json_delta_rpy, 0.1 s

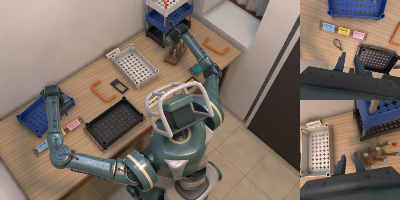R 600 -505 884, 49 1 -87, 1 -100 0, 25. L 549 277 957, 0 0 -100, 0 -100 0, 27. Base. Camera -321 501 2317, 40 -38 -84, -68 -74 1

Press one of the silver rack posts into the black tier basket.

{}
